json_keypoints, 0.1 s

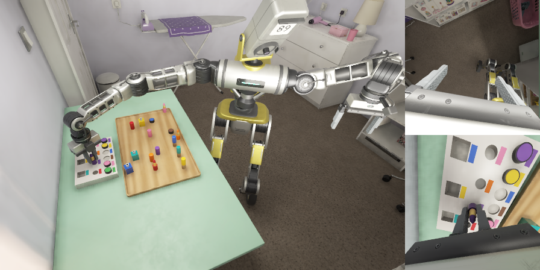R 441 -626 57, 0 0 -100, -90 44 0, 19. L 283 372 297, 0 0 -100, 0 -100 0, 110. Base. Camera 974 -52 781, -73 -13 -67, -19 98 3
{"right": {"points": [441.5, -626.5, 176.9, 459.1, -635.0, 56.9, 423.8, -617.9, 57.0]}, "left": {"points": [282.7, 372.1, 416.7, 282.7, 307.1, 296.6, 282.7, 437.1, 296.7]}, "base": [0.0, 0.0, 0.000]}

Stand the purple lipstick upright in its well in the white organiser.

{"right": {"points": [441.4, -626.3, 174.0, 450.4, -630.8, 54.0, 432.4, -622.0, 54.0]}, "left": {"points": [282.7, 372.1, 416.7, 282.6, 307.1, 296.7, 282.7, 437.1, 296.7]}, "base": [0.1, 0.0, 0.000]}
